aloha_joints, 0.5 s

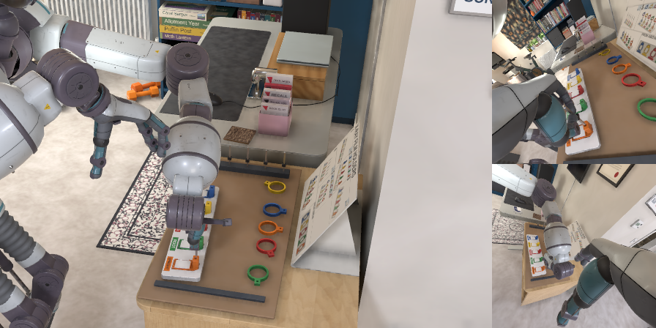R joints 82 91 -29 130 111 -74 -1, 477 -341 524, 0 0 -100, 72 70 0, 119, tips 21 -14 152, 30 130 154, 6 130 155. L joints 108 -2 -112 85 -90 112 7, 582 -106 116, -1 12 -99, 13 -98 -12, 0, tips 24 -46 133, 28 -66 135, 9 -56 78. Torso joints 468. Camera 739 -1412 1230, -2 84 -55, 100 4 3
[1.890, -0.041, -1.948, 1.478, -1.563, 1.955, 0.114, 0.00, 0.024, -0.046, 0.133, 0.028, -0.066, 0.135, 0.009, -0.056, 0.078, 1.438, 1.589, -0.509, 2.267, 1.935, -1.298, -0.022, 1.00, 0.021, -0.014, 0.152, 0.030, 0.130, 0.154, 0.006, 0.130, 0.155, 0.468]

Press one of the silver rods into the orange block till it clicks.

[1.891, -0.030, -1.949, 1.500, -1.574, 1.945, 0.117, 0.00, 0.025, -0.050, 0.131, 0.029, -0.062, 0.133, 0.009, -0.056, 0.078, 1.438, 1.588, -0.508, 2.268, 1.934, -1.299, -0.021, 1.00, 0.021, -0.014, 0.152, 0.030, 0.130, 0.154, 0.006, 0.130, 0.155, 0.468]
